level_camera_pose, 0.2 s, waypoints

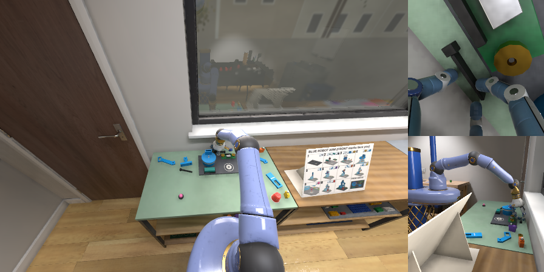R 106 804 721, -2 96 29, -85 13 -51, 37, tips 0 -36 147, 7 4 146, -31 18 147. Base. Camera 1623, 0 66 75, 100 0 0
R526701430498596529415513449037t500500500i500500500m500500500 B500500500

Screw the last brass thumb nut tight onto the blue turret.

R526701430498596529415513449039t500500499i503501500
